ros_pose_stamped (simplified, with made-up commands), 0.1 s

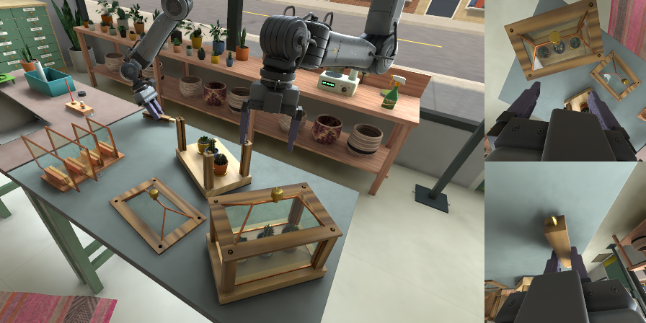R 148 -480 33, -13 51 -85, -97 -24 0, 23. L 421 159 296, 15 6 -99, 35 -94 0, 94. Base. Camera 874 334 607, -70 -36 -61, -51 86 8
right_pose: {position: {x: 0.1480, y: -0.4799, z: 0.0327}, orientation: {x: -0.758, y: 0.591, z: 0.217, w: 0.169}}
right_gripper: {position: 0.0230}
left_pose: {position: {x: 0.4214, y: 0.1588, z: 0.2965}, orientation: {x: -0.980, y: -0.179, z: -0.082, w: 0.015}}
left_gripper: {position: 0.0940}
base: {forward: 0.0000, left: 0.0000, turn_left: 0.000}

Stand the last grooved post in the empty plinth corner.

right_pose: {position: {x: 0.1464, y: -0.4678, z: 0.0551}, orientation: {x: -0.773, y: 0.584, z: 0.196, w: 0.150}}
right_gripper: {position: 0.0001}
left_pose: {position: {x: 0.4210, y: 0.1588, z: 0.2965}, orientation: {x: -0.980, y: -0.179, z: -0.081, w: 0.015}}
